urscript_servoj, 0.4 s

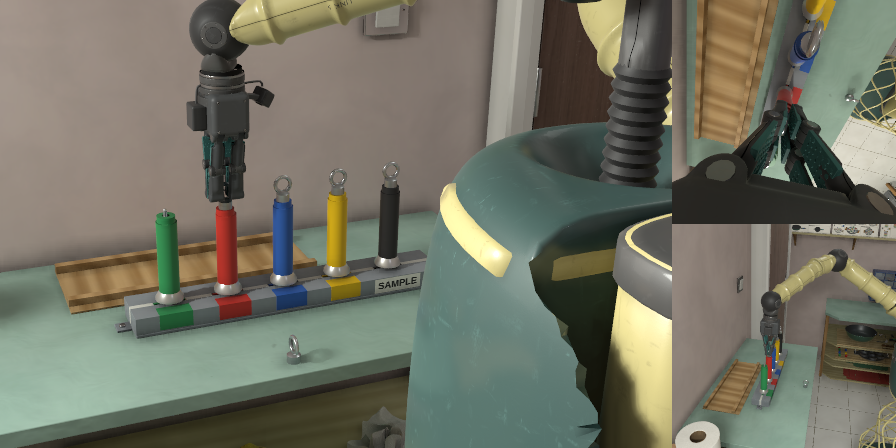R joints 123 8 58 84 127 71 149, 774 118 203, 0 0 -100, -100 -2 0, 5. Torso joints 553. Base. Camera -543 506 709, 85 -37 -38, -39 -92 2
servoj([2.1476, 0.1463, 1.0095, 1.4684, 2.2220, 1.2391, 2.5968])
rq_move(243)
set_torso([0.553])
set_base([0.000, 0.000, 0.0000])

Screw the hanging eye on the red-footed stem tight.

servoj([2.1486, 0.1469, 1.0079, 1.4695, 2.2228, 1.2381, 2.6047])
rq_move(159)
set_base([0.000, 0.000, -0.0004])
